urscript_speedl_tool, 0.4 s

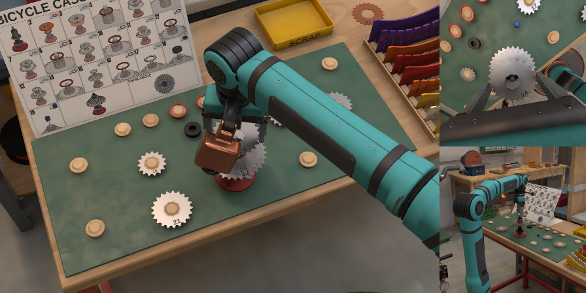R 10 977 663, 1 100 0, 99 0 -15, 95. Camera 1143, -2 84 54, 100 2 0

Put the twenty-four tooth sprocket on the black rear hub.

speedl(in_tool([0.000, 0.000, 0.040, 0.00, 0.00, 0.00]), a=5)
rq_move(57)
